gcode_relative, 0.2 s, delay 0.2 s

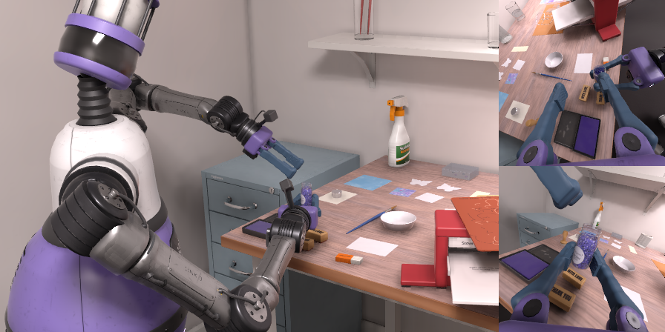R 471 293 123, 34 94 0, 94 -34 0, 18. L 444 338 198, 73 -30 -61, -38 -92 -1, 54. Camera 249 -1396 769, 5 95 -31, 100 -7 -6

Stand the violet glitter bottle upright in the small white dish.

T1 G91 G1 X0.0 Y0.0 Z0.0 A0.0 B0.0 C0.0 S0.0
T2 G91 G1 X12.7 Y-10.7 Z-18.4 A0.2 B-0.1 C-1.9 S48.8
